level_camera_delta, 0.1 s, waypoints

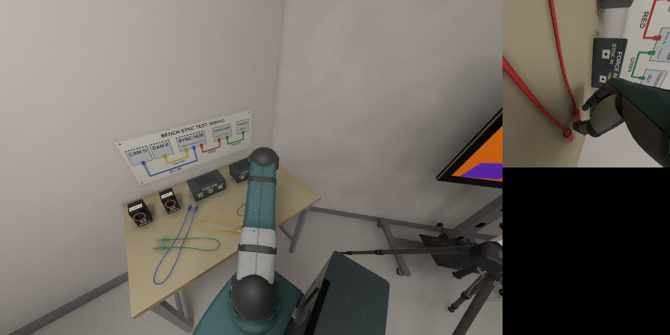R 97 795 765, 58 66 48, -62 -4 79, 15, tips 15 25 125, 15 67 125, 6 44 74. Base. Head -53 39. Camera 817, 0 63 77, 100 0 0

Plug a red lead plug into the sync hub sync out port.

R500511500500500500499t500500500i500500500m500500500 E503501
